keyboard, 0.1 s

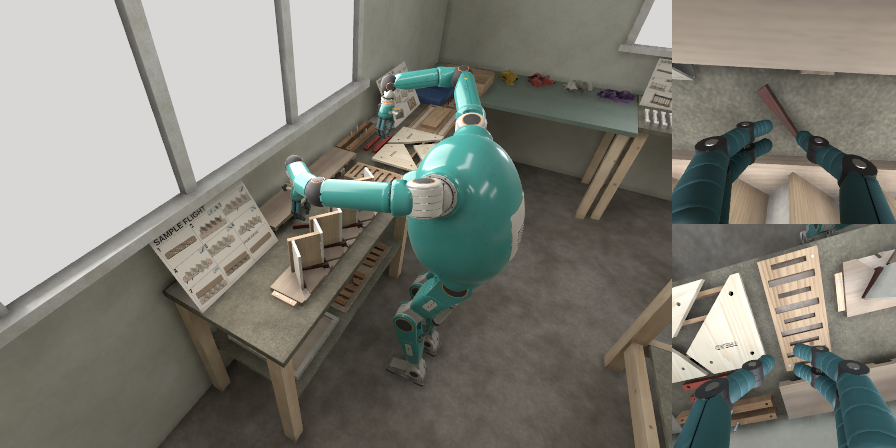R 225 824 1604, 0 100 0, -67 0 -75, 20, tips 0 -19 145, 12 18 147, -12 18 146. L -141 991 1215, 10 99 -7, 52 1 86, 25, tips 0 22 145, 12 -20 147, -12 -20 146. Base. Camera 1064, 0 65 76, 100 1 0

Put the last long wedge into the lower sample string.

L> a5 f7 s4 q4
